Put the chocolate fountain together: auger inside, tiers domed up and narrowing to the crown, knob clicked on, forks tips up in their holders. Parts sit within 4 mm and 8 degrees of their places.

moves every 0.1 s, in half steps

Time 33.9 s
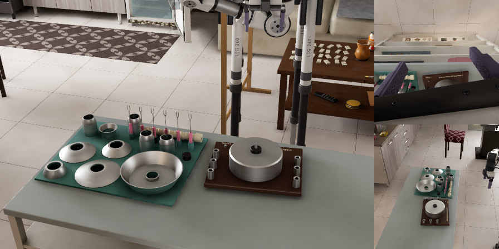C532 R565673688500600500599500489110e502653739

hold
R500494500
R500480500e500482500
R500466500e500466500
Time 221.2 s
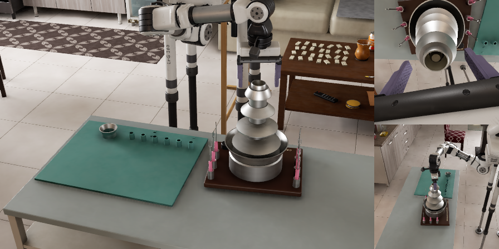C532 R548674587501600500400501507094e472638631

R467450515
R440480526500500500497
R416504537
R402520543501500501495e410520544
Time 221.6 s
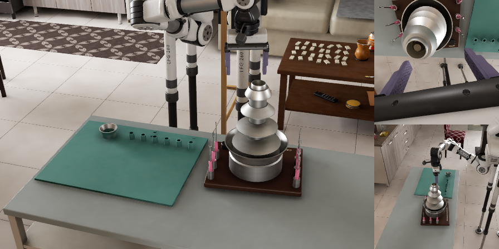C532 R537668592501600500400501507094e462635637

R398526545e407528550
R400528546e409530557
R398530547e412530565
R398532547500500500497e416536569
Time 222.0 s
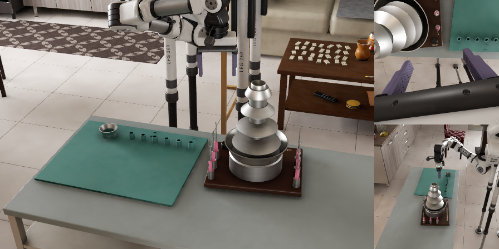C532 R519673601501600500400501507089e443641649

R398536545
R400538543e429524587
R401540544501500501500e437510600
R403540546501500501497e444514601
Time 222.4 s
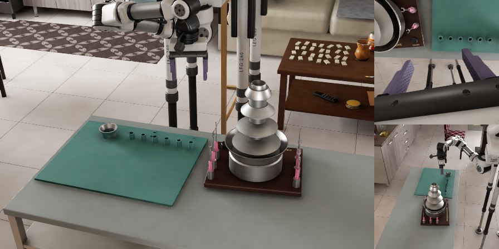C532 R495681612501600500400501507086e428647668

R404542544e453508609
R402546543e460516608
R404546544e465528602
R405548543500500500497e472534597
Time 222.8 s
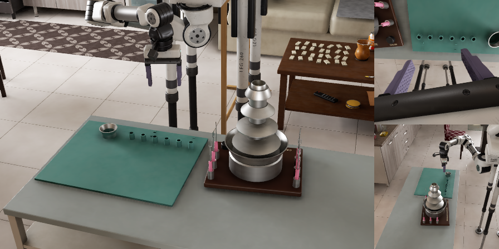C532 R477689620500600500400500507083e419651690

R407550541e481530597
R408554540e491514601
R409556541e496514598
R409556541
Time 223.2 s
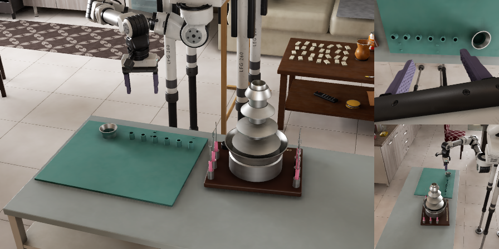C532 R455702630501600500400501507080e416656711

R411558540
R411560540
R412560538
R415564538
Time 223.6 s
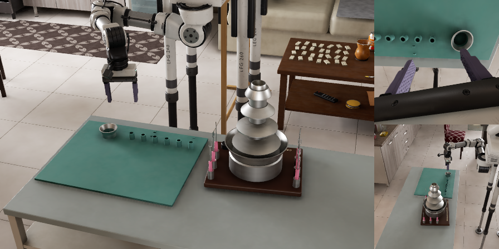C532 R437715639501600500400501507080e417666727

R421570535
R434578529
R455584519
R475576509
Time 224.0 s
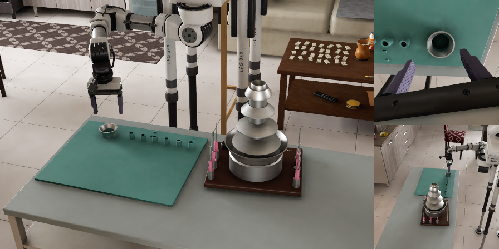C532 R423731645501600500400501506080e419675735

R490556505
R497532503
R500514500
hold
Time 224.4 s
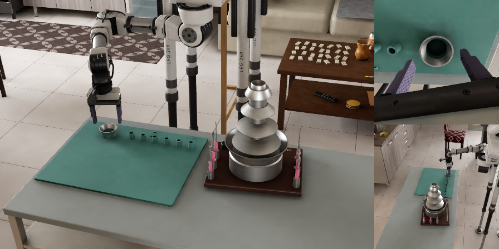C532 R422739646500600500400500507080e419678736

hold
hold
R500514500
R499530499
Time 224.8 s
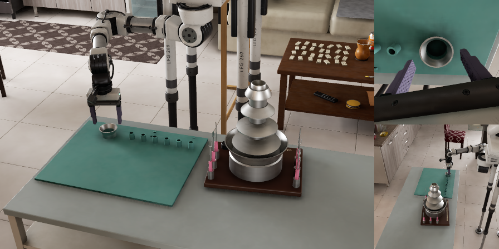C532 R422740646500600500400500507080e419679736

R499538499
R500534500
R501522501
R500508500
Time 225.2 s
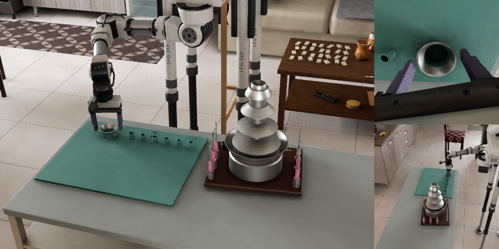C532 R422747646500600500400500506080e419682736

hold
R500500500500500500460
R500500500500500500460
R500502500500500500460
hold
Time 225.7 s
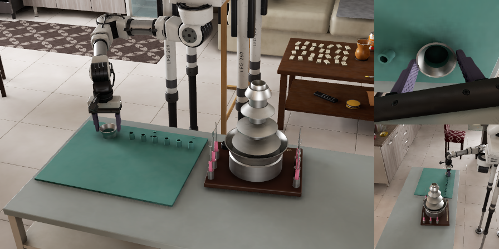C532 R421747646500600500400500506067e419682736

R500500500500500500460
R500500500500500500490
R500500500500500500490
R500500500500500500490
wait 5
R500484500
R504464498e500492500
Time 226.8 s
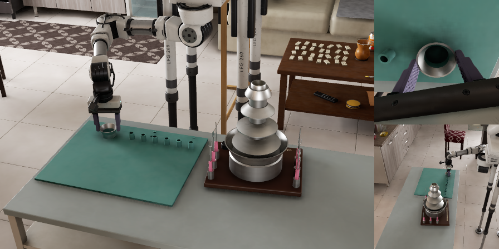C532 R422746646500600500400500506064e419682736

R518440492e496478493
R536426485
R556424475
R571426468
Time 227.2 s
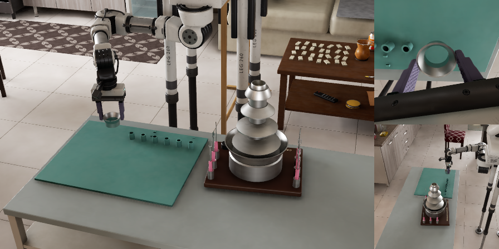C532 R428732642500600500400500507064e418675732

R579432465
R579432465
R579434465
R581434463
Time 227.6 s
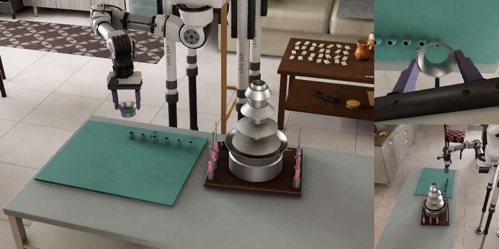C532 R445717635500600500400500507064e415666720

R581434463e497460424
R581436463
R584438463
R585440462
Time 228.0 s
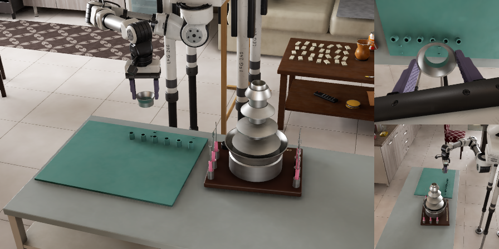C532 R462704627500600500400500507064e416657704

R585440462
R585442462
R586444460
R586446460
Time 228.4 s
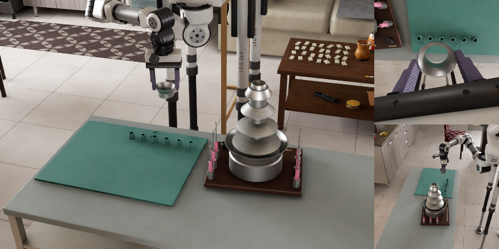C532 R480691619500600500400500507064e421646686

R589446460
R589448460e551462416
R591450459e551488405
R591452459500500500500e556492408
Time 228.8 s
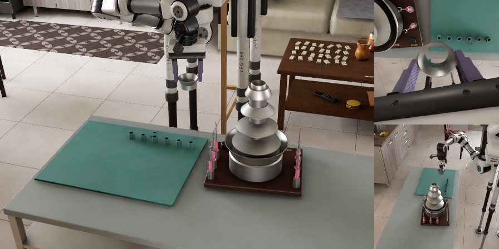C532 R496682611500600500400500507064e431639668

R591454459e565478419
R592456460e573470428
R593456459e575492420
R593460456e581496422
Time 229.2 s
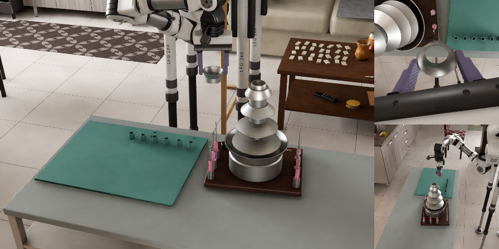C532 R516672602500600500400500507064e446635651

R593462456e586486435
R595462457
R592464460
R585470462
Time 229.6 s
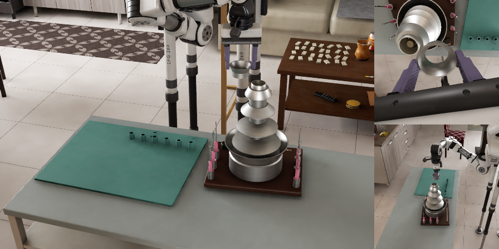C532 R538663592500600500400500507064e465631638

R567490469
R547512479
R524526486
R508528494
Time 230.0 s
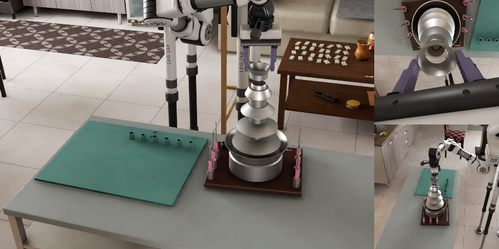C532 R548663587500600500400500507064e476631633

R500520500
hold
hold
hold
R500502500
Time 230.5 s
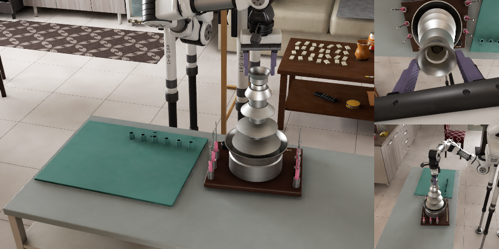C532 R549666587500600500400500507064e475632633

R500506500
R500510500
R500514500
R500522500
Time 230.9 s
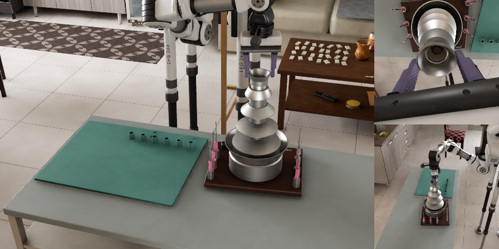C532 R549668587500600500400500507064e474633633

R500526500
R500518500
hold
hold
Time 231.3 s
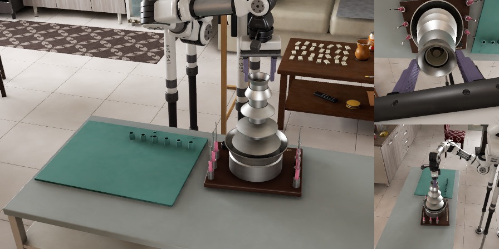C532 R549671587500600500400500507064e473634632

R501506499500500500516
hold
R500506500
hold
hold
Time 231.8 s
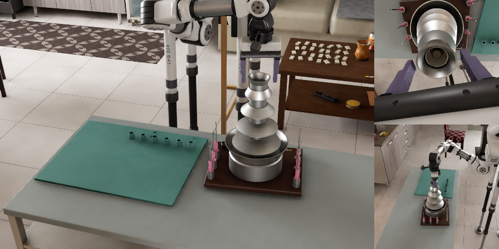C532 R549672587500600500400500507080e473634632

hold
R500496500
R500482500
R500464503500500500508
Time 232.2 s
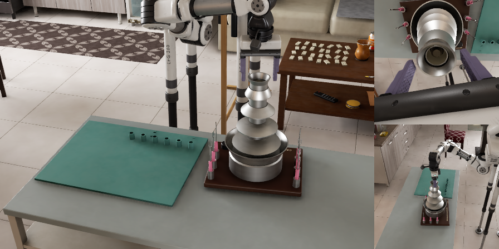C532 R549671587500600500400500507080e473634633

R498452514
R491454533500500500520e491486513
R482476560e468510508
R476500584501500501513e450518513
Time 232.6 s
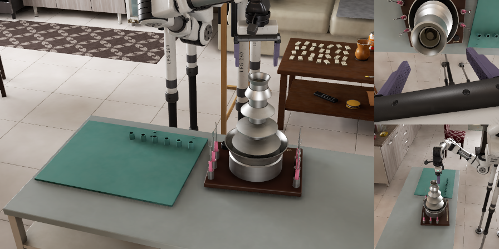C532 R547662594500600499400500507100e471632635

R471514599e439512525
R471518607
R474518604
R475516594
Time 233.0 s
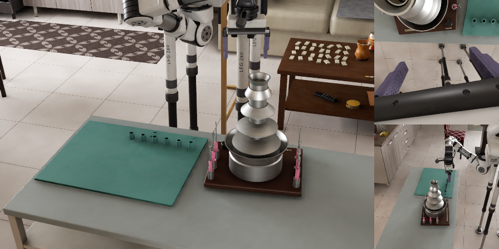C532 R541666617500600499400500507110e459633641

R481510570
R487504546
R494502521
hold
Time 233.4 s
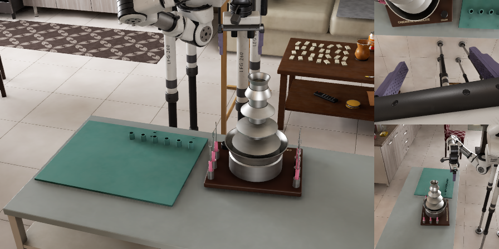C532 R539667625500600500400500507110e454633645

hold
R500500500
hold
hold
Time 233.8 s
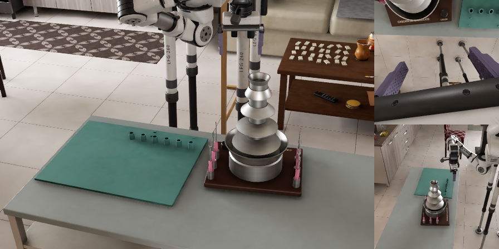C532 R539667626500600500400500507110e454633645

hold
hold
hold
hold
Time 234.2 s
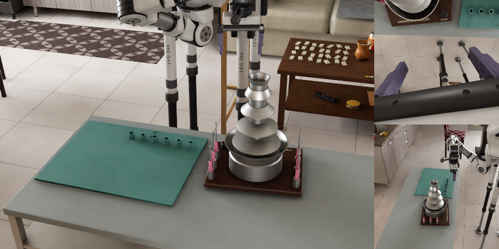C532 R539667626500600500400500507110e454633645

done
